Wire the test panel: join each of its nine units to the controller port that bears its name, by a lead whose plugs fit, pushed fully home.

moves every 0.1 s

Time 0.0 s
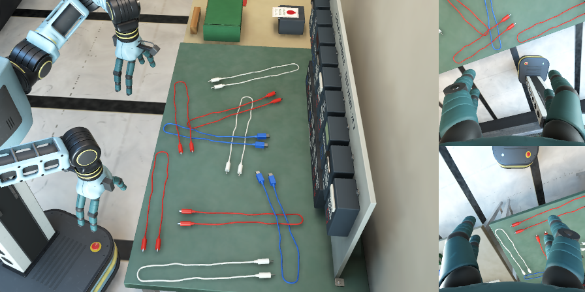C550 R424731399500600500541500591111t519434631i519566631m481566631r481434631e358662363 L438705493500600500459500409112t519566631i519434631m481434631r481566631e398674554

R498499499 L498499499
hold
hold
R499500500
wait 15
R498498499 L499498500
R498494499e501496500 L499494500e501495499
R498489499e501490500 L499489500e501489499
R499483500e501483500 L498483499e500482500
R499478500e501478501 L498477499e500477500
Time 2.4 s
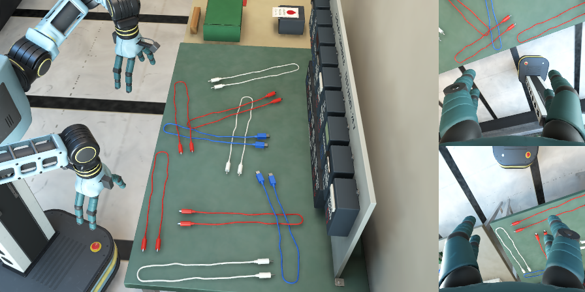C550 R424728399500600500541500591111t519434631i519566631m481566631r481434631e358659363 L438702493500600500459500409112t519566631i519434631m481434631r481566631e398671554

R499472500e501475501 L498472499e500473499
R498467499e500473501 L498467500e500471498
R498469499e500474500 L498469500e500472498
R498472499e500475500 L498472500e501473499
R498474500e501475500 L499474499e501474499
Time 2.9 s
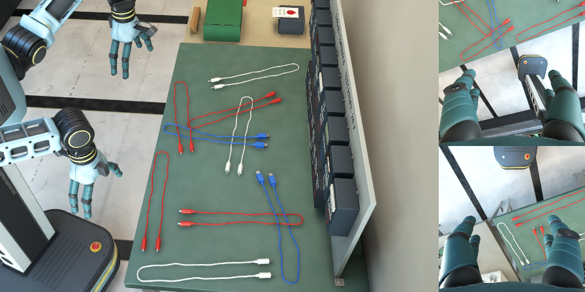C550 R424715399500600500541500591111t519434631i519566631m481566631r481434631e357647363 L438689493500600500459500409112t519566631i519434631m481434631r481566631e398659553

R499474500e501475501 L499474499e501473499
R499474500e501475501 L499473499e501473499
R499475499e501475500 L498474500e500474499
R498474499e501475500 L498473500e500474499
R498475499e501476500 L498475499e500474500
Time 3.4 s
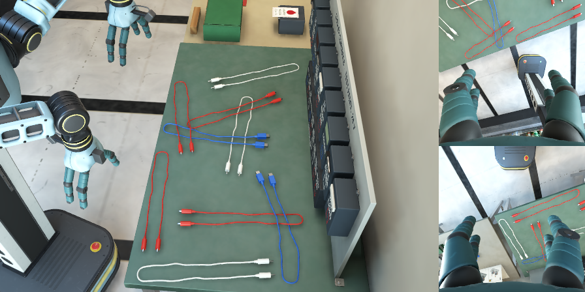C550 R425704399500600500541500591111t519434631i519566631m481566631r481434631e357636364 L438678493500600500459500409112t519566631i519434631m481434631r481566631e398648553

R498474500e501476500 L498474499e501474499
R498473500e501475500 L498473499e501474499
R498473500e501474500 L498473500e501473499
R498473499e501474500 L498473500e500472499
R498473499e501474501 L498472500e500472499
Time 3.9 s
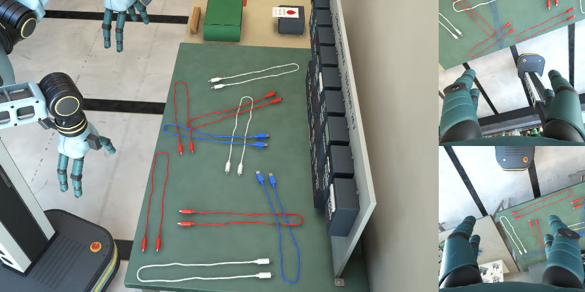C550 R424692399500600500541500591111t519434631i519566631m481566631r481434631e357625363 L438667493500600500459500409112t519566631i519434631m481434631r481566631e398637553

R498474499e501475501 L498473499e501473499
R499474499e501475501 L498474499e501474499
R499474500e501476501 L498474499e501474499
R499475500e501476500 L499475499e501475499
R498475500e501476500 L499475499e501474499
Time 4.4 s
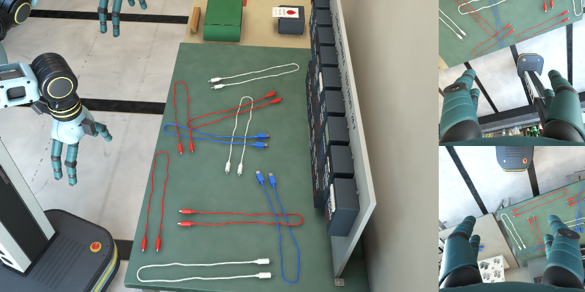C550 R425681399500600500541500591111t519434631i519566631m481566631r481434631e357613364 L438655493500600500459500409112t519566631i519434631m481434631r481566631e398625553

R498477499e501476500 L498477500e501475500
R498481499e502478500 L498481500e500477501
R498487499e502484500 L498486499e500483501
L498492499
hold
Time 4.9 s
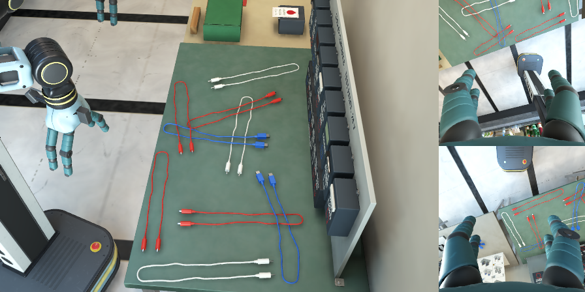C550 R424674399500600500541500591111t519434631i519566631m481566631r481434631e358605363 L438648493500600500459500409112t519566631i519434631m481434631r481566631e398617554

R499498499
hold
hold
hold
R497504495501499501500t500504500i500496500m500496500r500504500 L497499495499505501500t500495500i500505500m500505500r500495500
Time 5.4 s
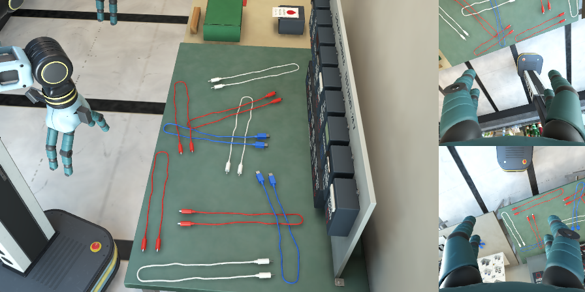C550 R425673399500600500541500591111t519434631i519566631m481566631r481434631e358605363 L438648493500600500458500409112t519566631i519434631m481434631r481566631e398617554

R496509490503498502500t500512500i500488500m500488500r500512500 L497500489498511502500t500488500i500512500m500512500r500488500e508501494
R496514484504496504500 L496501481498519503500t500488500i500512500m500512500r500488500e513501490
R496518481505496505500t500511500i500489500m500489500r500511500 L495501475497525505500t500489500i500511500m500511500r500489500e515498486
R496521477506495507500t500511499i500490499m500490499r500510499 L495501470496530506500t500489500i500511500m500511500r500489500
R495524475506494507500t500511500i500489500m500489500r500511500 L494502467496532507500t500489500i500511500m500511500r500489500
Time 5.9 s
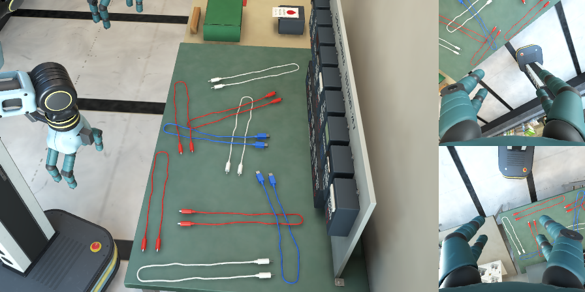C550 R423681392492599507536497593082t519451631i519550631m481550631r481450631e358610359 L436649483492600497431493428082t519548631i519450631m481450631r481550631e403616549

R494527472505493508500t500511500i500489500m500489500r500511500 L494502466496534508500t500489500i500511500m500511500r500489500
R493529471505491507500t500512500i500488500m500488500r500512500 L494503465496534508500t500489500i500511500m500511500r500489500
R491530470504490506500t500512500i500489500m500489500r500511500 L495502464497534508500t500489500i500511500m500511500r500489500e517484466
R491530470503488504500t500512500i500489500m500489500r500511500 L496503464498534508500t500489500i500511500m500511500r500489500e517484462
R489530470502486501500t500512500i500488500m500488500r500512500 L496503463498534509500t500488500i500512500m500512500r500488500e518487458
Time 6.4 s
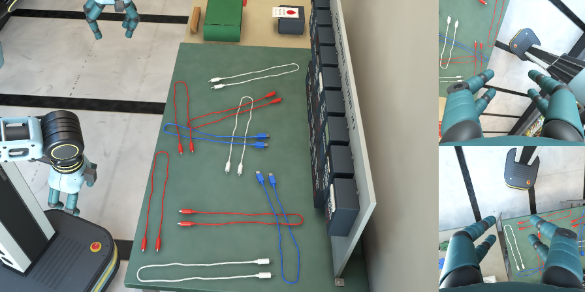C550 R420694379481598511522493597049t519469631i519535631m481535631r481465631e359619353 L435650468479598501406480472050t519532631i519465631m481465631r481535632e410610536

R487528471501483497500t500512500i500488500m500488500r500512500 L496505464499534509500t500488500i500512500m500512500r500488500
R486524475501482493500t500512500i500488500m500488500r500512500 L497507466500534508500t500487500i500512500m500512500r500488500
R485520479501482490500t500511500i500487500m500487500r500513500 L497509468501535508500t500488500i500513500m500513500r500487500
R485517483501482488500t500505500i500489500m500489500r500511500 L497511471502535507500t500494500i500512500m500512500r500488500
R486515485502482487500t500504500i500494500m500494500r500506500 L497513473503535506500t500496500i500506500m500506500r500494500e511504454
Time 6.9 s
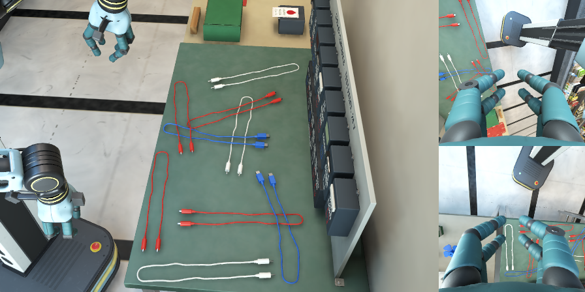C550 R415704369491599509494490599018t519484631i519518632m481518632r481482632e352623344 L434654454471594517408468522017t519516632i519482632m481482632r481518632e418609516

R486512486502483486500t500505499i500494498m500494498r500506498 L498516476503535505500t500495498i500506498m500506498r500494498e508504456
R486511487503483486500t500513495i500483493m500483493r500517493e469515476 L498518479504535504500t500487495i500518492m500518492r500482492
R486509489503484486500t500499500i500499500m500499500r500501500e467517477 L498521483505535502500t500499500i500502500m500502500r500498500e503503463
R486509490504484486500t500496501i500502501m500502501r500498501e466517479 L498523486505535501500t500503501e499500466
R486508490505485485500e465514482 L499526490505535499500i500493503m500493503r500507503e499501473
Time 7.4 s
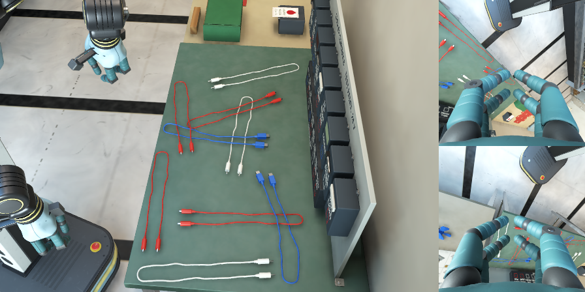C550 R410709364509599514467490594010t519486631i519513630m481513630r481487630e337628334 L434663446481591537433460563008t519512630i519488630m481488630r481512630e419610499

R485508490505485485500 L499528494505535498500e500504479
R484508490505486484500 L499530499504535496500e502505488
R483508489506487484500 L499533503503535495500e502505495
R481509487507488483500 L500535507502535493500
R480509487507490484500 L499534509501533493500
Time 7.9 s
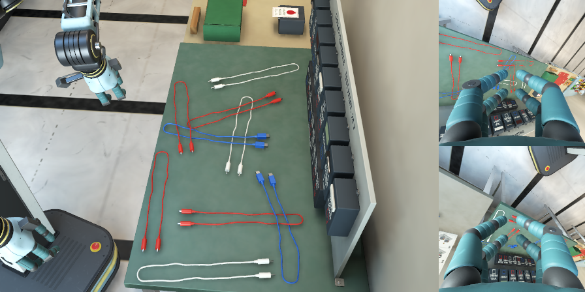C550 R403713358529592527446492584013t519485631i519515631m481515631r481485631e319635328 L435677446510589545471459586012t519514631i519486631m481486631r481514631e420611495

R485506491505494488500 L499524507500523495500
hold
hold
R500499501
hold
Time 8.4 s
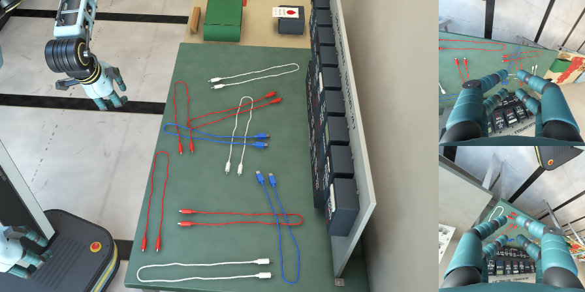C550 R401714356535588531443494582013t519485631i519515631m481515631r481485631e310639327 L435682447520588543483460590012t519514631i519486631m481486631r481514631e421612497

R499499501
hold
R498499502 L497499503
R498499503 L497499503
L498499503
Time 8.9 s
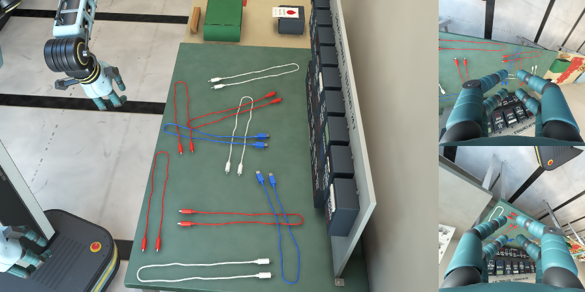C550 R400714357535588531443494582013t519485631i519515631m481515631r481485631e310639327 L434681447520588543483460590012t519514631i519486631m481486631r481514631e420612497

R499499502
hold
hold
R490503495503498494500 L499513506499512497500
R480506488506497488500 L499526510498524495500
R471508482507499484500 L498535513497532493500e503504518
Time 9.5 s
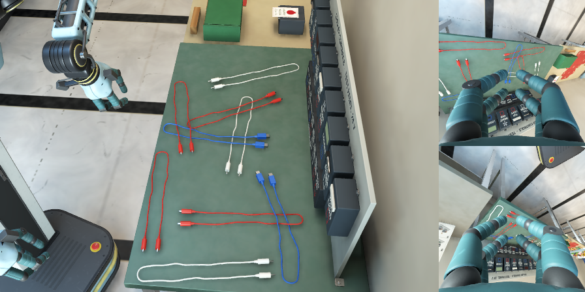C550 R398715355539585534441495581013t519485631i519515631m481515631r481485631e304641327 L435685448527588540493461592012t519514631i519486631m481486631r481514631e421613499

R467508480507504484500 L496537514497534493500e503504520
R466508479506509485500 L496537515496535493500
R467508480506512486500 L497538515495535494500
R468506481504515488500 L498538515494535495500e506526539
R469505483503518490500 L498539516493535496500e505541549
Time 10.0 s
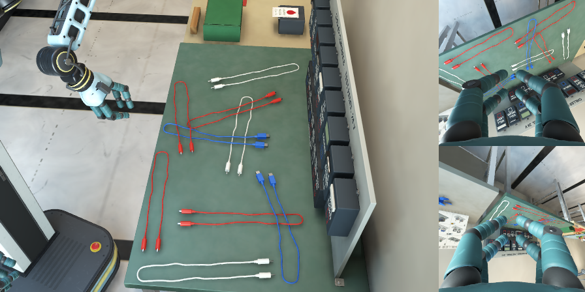C550 R384718345562570535451500587013t519485631i519515631m481515631r481485631e281647334 L434702453550585513537465586012t519514631i519486631m481486631r481514631e423617511

R470504485503519492500 L498540517492534496500e501552563
R471503487502520494500 L498542517490533496500e490559570
R472502487502521495500e468499525 L499548517486531495500e476562574
R473502487501522495500 L502553515483526494500e466560568
R474501488501522495500 L504552511480511493500e471554545
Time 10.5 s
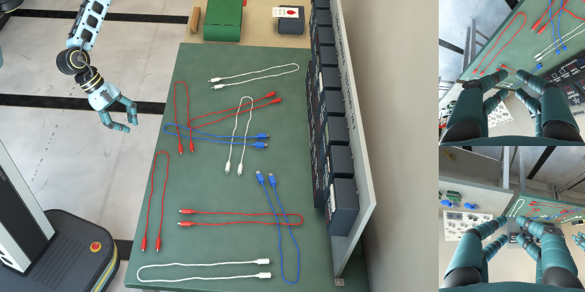C550 R372719338577563515480500598013t519485631i519515631m481515631r481485631e264649346 L434722458552581473572475564012t519514631i519486631m481486631r481514631e418642539

R474502488501522496500 L506547505480494493500e482551519
R475502488501521496500 L507535497481480494500e496546495
R475502487500521496500 L507524491483471494500e507541477
R476501488500520496500 L506515488486467494500
R477501489500519496500 L505511487488466493500
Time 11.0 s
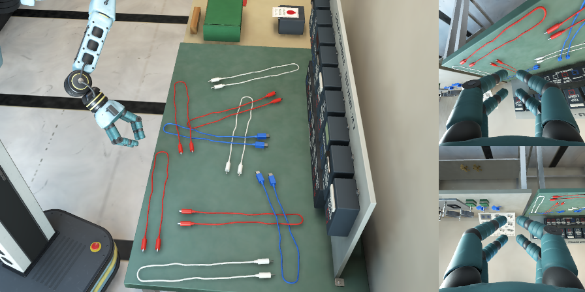C550 R361720333581558490512500599014t519485631i519515631m481515631r481485631e257642353 L437736457567567469551487585012t519514631i519486631m481486631r481514631e416661538

R479501490499517497500 L504509487490466492500
R481501492499516497500 L503508487491467492500
R484501494499513498500 L502507488492470492500
R487501495499511498500 L501506490493475493500
R489500497499509498500 L500504493495480494500
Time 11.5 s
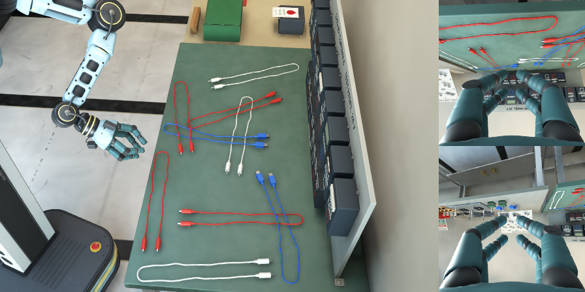C550 R353721328579554471535500594014t519485631i519515631m481515631r481485631e257636353 L439740451583556496507497600012t519514631i519486631m481486631r481514631e417677519

R490500498500508499500 L500503495497486495500
R493500499500505499500 L499502498498491497500
hold
hold
hold
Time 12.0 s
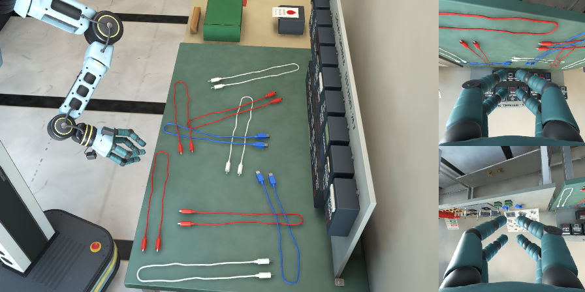C550 R351721327577553465541500591014t519485631i519515631m481515631r481485631e257636354 L439741450585553506493500600012t519514631i519486631m481486631r481514631e416681513

hold
L500499501
R500499501 L501499501
R501499502 L502500500
L501500501e502497498
R500499502
hold
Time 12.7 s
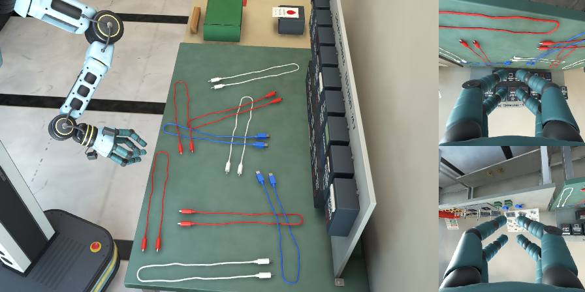C550 R351721327577553465541500591014t519485631i519515631m481515631r481485631e257636354 L440741450585553506493500600012t519514631i519486631m481486631r481514631e416680512

hold
hold
B503502502
B509507505
B517513509
B524519513
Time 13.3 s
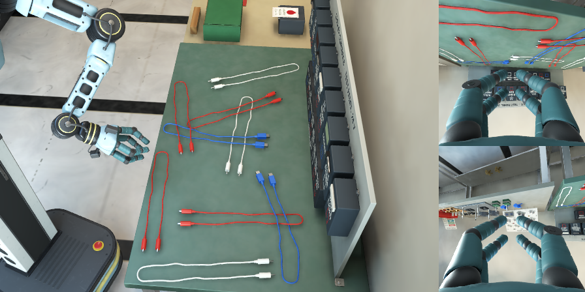C550 R356721328578553466540499592014t519485631i519515631m481515631r481485631e263636354 L443740452585552507491500600012t519514631i519486631m481486631r481514631e420680515

L505502502 B531524516
B536529519
B541533522
B546536525
R500499501 B549539527
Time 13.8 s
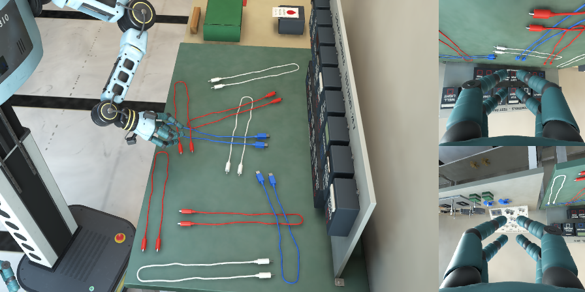C550 R392721339580553472533499594014t519485631i519515631m481515631r481485631e296636356 L469740469584553514484500599012t519514631i519486631m481486631r481514631e441680529

B552542529
B553543529
B554543529
B554543530
B553543529
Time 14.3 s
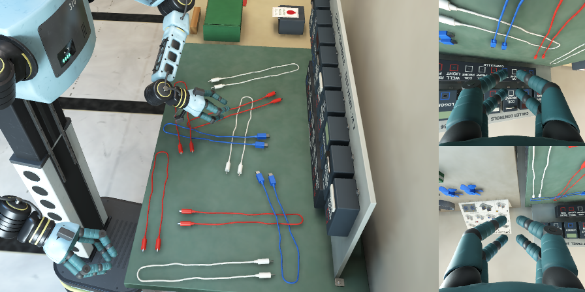C550 R441721358583553481522500598014t519485631i519515631m481515631r481485631e343636365 L503741496582553523473500596012t519514631i519486631m481486631r481514631e467680552

B551541528
B548538526
B544535524
B539531521
B533526518
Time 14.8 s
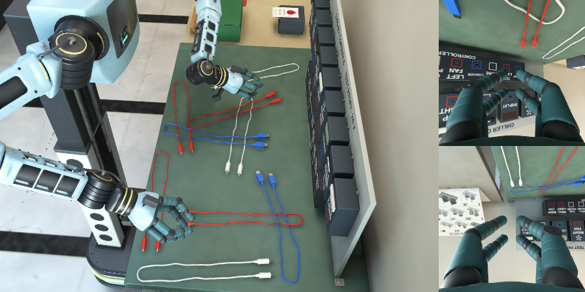C550 R481721379584553489513500599014t519485631i519515631m481515631r481485631e382636376 L530741522579553530464500593012t519514631i519486631m481486631r481514631e489680575

B527521515
B521516512
B514511508
B507506503
hold
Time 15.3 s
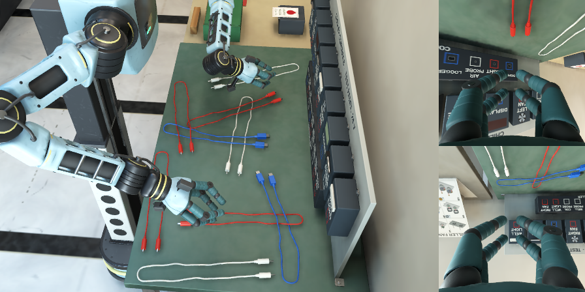C550 R496721388584553492509500600014t519485631i519515631m481515631r481485631e397636382 L540741533578553533461500592012t519514631i519486631m481486631r481514631e496680584

hold
hold
hold
hold
hold
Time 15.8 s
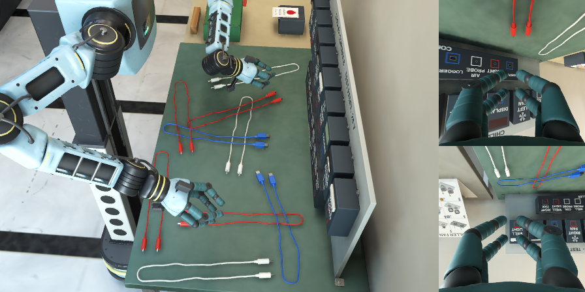C550 R495721387585553493509499600014t519485631i519515631m481515631r481485631e398636382 L539741532578553533461500592012t519514631i519486631m481486631r481514631e496680584

hold
hold
hold
hold
hold
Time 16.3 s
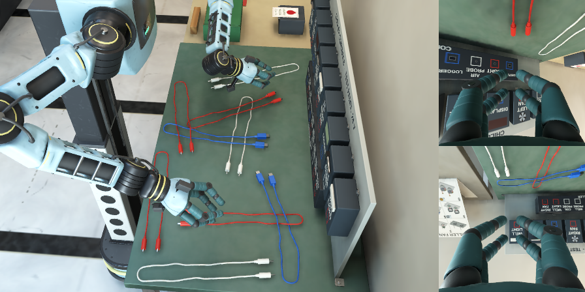C550 R495721387585553493509499600014t519485631i519515631m481515631r481485631e398636382 L539741533578553533461500592012t519514631i519486631m481486631r481514631e496680584

L499510504
L500520508500499500500
L505529512
L510531514500499500500
L513527513
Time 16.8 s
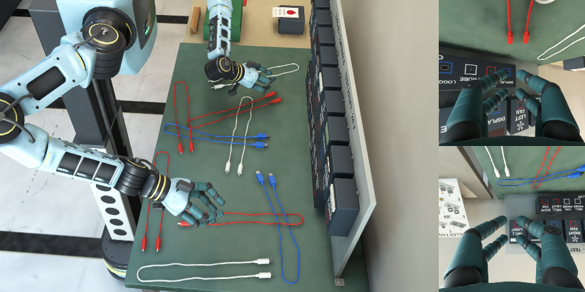C550 R496721387584553493509500600014t519485631i519515631m481515631r481485631e398636382 L541749536578553535459500591012t519514631i519486631m481486631r481514631e495683583

L513519510
L509510506
L505504504
L501501502
hold
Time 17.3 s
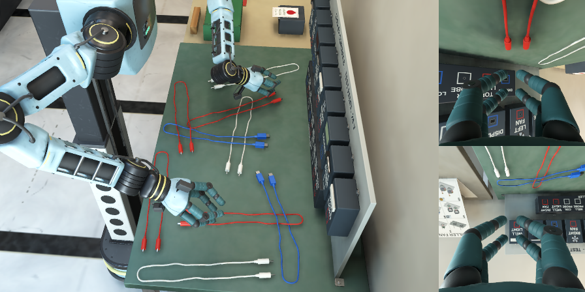C550 R496721387584553493509500600014t519485631i519515631m481515631r481485631e398636382 L545754538578553535459500591012t519514631i519486631m481486631r481514631e494684583

hold
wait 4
L498500501
hold
hold
hold
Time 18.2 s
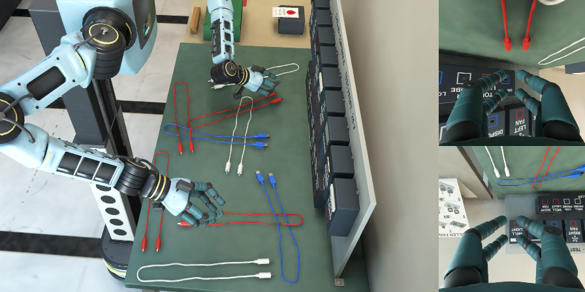C550 R496721387585553493509500600014t519485631i519515631m481515631r481485631e398636382 L545755538578553535459500591012t519514631i519486631m481486631r481514631e494684583

L501509499
L502518498
L504526497e500510484
L504529497e499511482
L504528499499499500500e498511483
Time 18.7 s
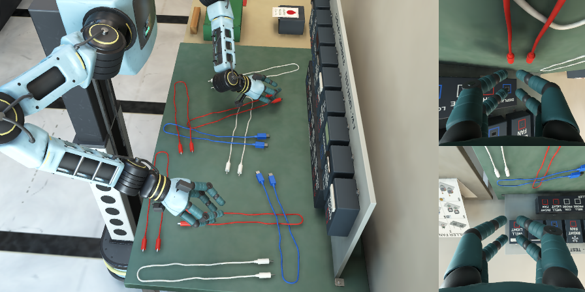C550 R496721387584553493509500600014t519485631i519515631m481515631r481485631e398636382 L547764537578553535459500591012t519514631i519486631m481486631r481514631e494687578

L503524500e496510485
L501519501
L500514501
L500508501
L499504501
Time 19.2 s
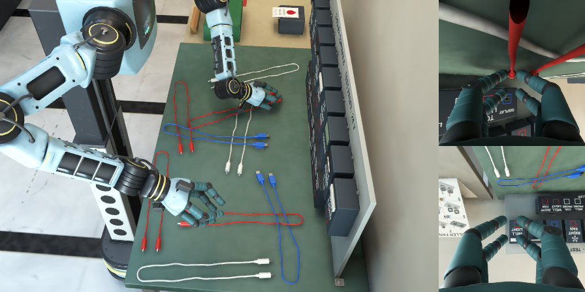C550 R495721387585553493509500600014t519485631i519515631m481515631r481485631e398636382 L548771537577553535458500591012t518514631i519486631m481486631r481514631e492690573

hold
hold
L499502501
Li500499501
hold
Lt501500501
Li500498501
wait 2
Lt500494500i500504500m500505500r500495500
Li500505500
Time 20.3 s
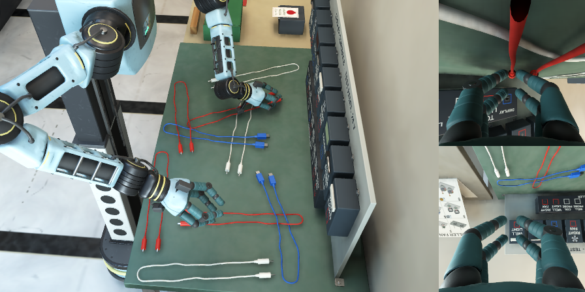C550 R495721387585553493509499600014t519485631i519515631m481515631r481485631e398636382 L548770537577553535458500591009t518512632i519487631m481487631r481513631e492690573

Lt500494499
L499501502t500493499i500506499m500505500r500495500
Lt500499499i500501499m500505500r500495500
Lm500505500r500495500
L499502502t500497499i500506498m500502499r500498499
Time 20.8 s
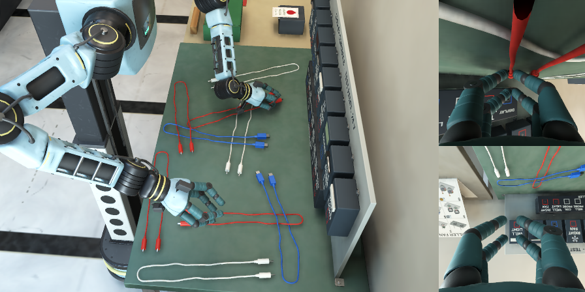C550 R495721387585553493509500600014t519485631i519515631m481515631r481485631e398636382 L548771537577553535459501591005t518509631i519487631m481493631r481507631e492690573

Lt500493497i500511496m500507496r500493496
L499501502t500490496i500515494m500511494r500489494
hold
hold
hold
hold
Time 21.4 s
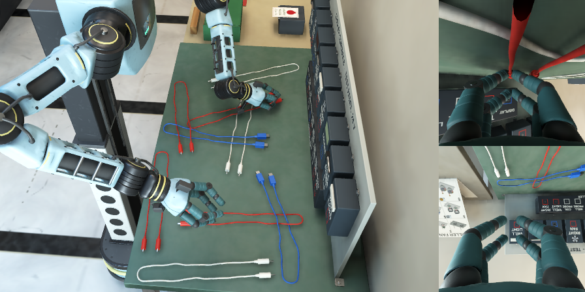C550 R495721387585553493509499600014t519485631i519515631m481515631r481485631e398636382 L548771537577553535459501591002t518506630i519488631m481494630r481506630e492690573

L499502502
hold
hold
hold
L499493502
L499485501
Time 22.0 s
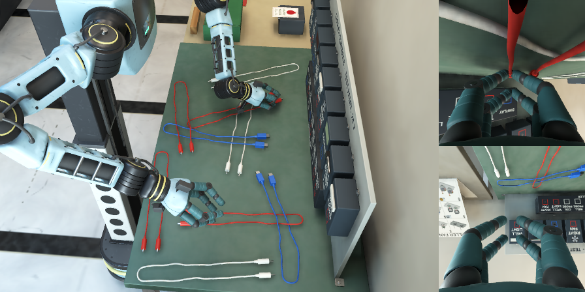C550 R496721387585553493509499600014t519485631i519515631m481515631r481485631e398636382 L548770537577553535459501591002t518506630i519488631m481494630r481506630e492690573

L499472497500502500500t500494497i500512495m500508496r500492496
L497465490500504500500t500496499i500509497m500504498r500496498
L494464473501509500500t500495498i500510496m500505497r500495497
L492469456501514500500i500511496m500507497r500493497e511490493
L490477443501519500500t500493497i500512495m500508496r500492496e511494483
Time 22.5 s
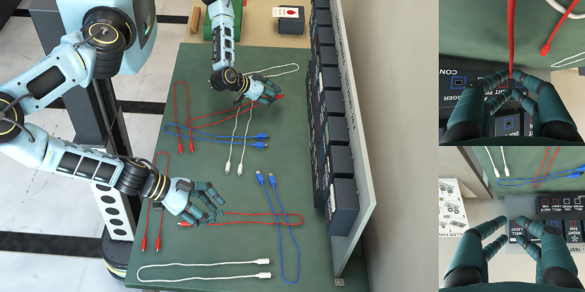C550 R495721388585553492509500600014t519485631i519515631m481515631r481485631e398636382 L546756526581553525470500595002t518507631i519489631m481494630r481506630e495686577

L489482437500521500500t500492497i500513495m500509496r500491496e511497477
L489487435500522500500t500493497i500512495m500508496r500492496e509499475
L493489435500522500500t500496498i500508497m500504498r500496498e509498472
L505494441500520500500
L520498451500516500500t500495498i500509497m500505498r500495498
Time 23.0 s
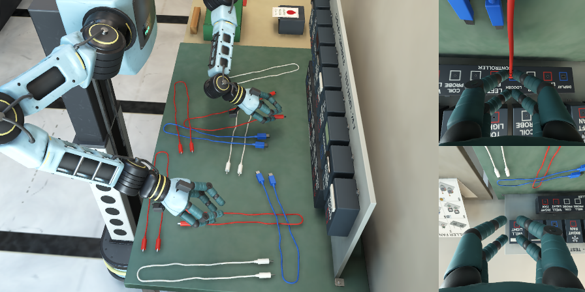C550 R495721387585553492509500600014t519485631i519515631m481515631r481485631e398636382 L544751498585553500501499600002t518507631i519489631m481494630r481506630e500684566

L532504468500510500500i500510496m500506497r500494497
L537508484t500493498i500512496m500508497r500492497
L533508495499502500500t500492497i500513495m500509496r500491496
L525506500t500492496i500514494m500510495r500490495
L515503502t500491496
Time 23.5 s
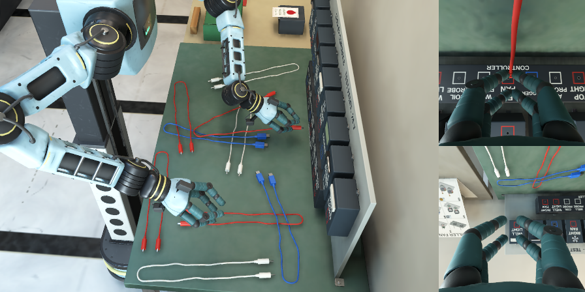C550 R496721387584553493509500600014t519485631i519515631m481515631r481485631e398636382 L558754490584553494507499600001t518507631i519489631m481494630r481506630e501684558

hold
L502500501t500494498i500510496m500506498r500494498
Lt500496498i500507497m500503499r500497499
hold
hold
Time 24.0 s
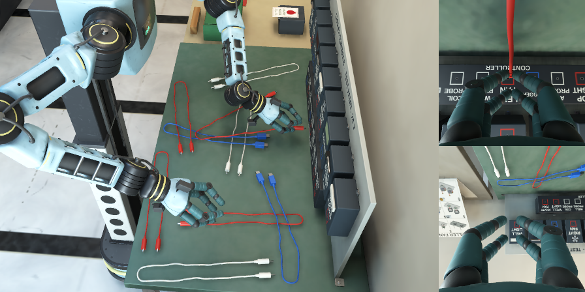C550 R496721387585553493509500600014t519485631i519515631m481515631r481485631e398636382 L559755490584553494507499600002t518507631i519489632m481494630r481506630e501684557

hold
hold
L501498500
L504497497500501500500
L505496496
L505496496499501499500
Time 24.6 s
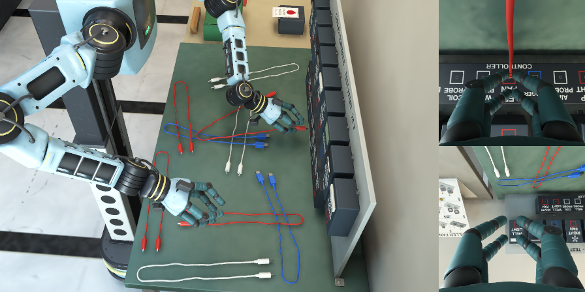C550 R496721387585553493509500600014t519485631i519515631m481515631r481485631e398636382 L561754489584553493508499600002t518507631i519489631m481494630r481506630e501684557

hold
L501498499
hold
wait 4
L501499501
L502499500500501500500t500496499m500503499r500497499
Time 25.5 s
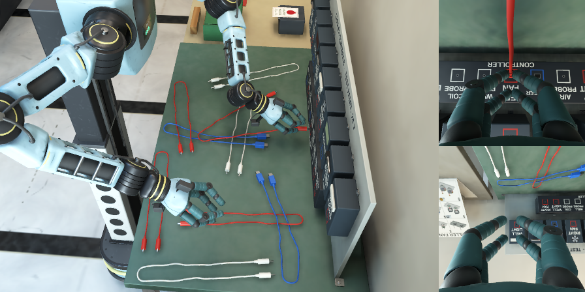C550 R496721387585553493509500600014t519485631i519515631m481515631r481485631e398636382 L561753489585553493509500600002t518507631i519489631m481494630r481506630e501683556

L504499500
L503499500
L502499501i500507498
hold
hold
